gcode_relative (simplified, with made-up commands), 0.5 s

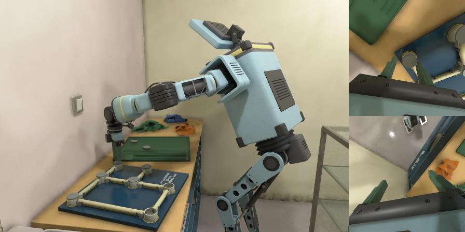R 323 -299 1006, 0 0 -100, 27 96 0, 110. L 413 595 796, -1 1 -100, -93 36 1, 52. Base. Camera -507 1275 1249, 62 -75 -23, -77 -64 -2

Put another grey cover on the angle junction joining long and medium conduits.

T2 G91 G1 X67.4 Y-88.0 Z5.9
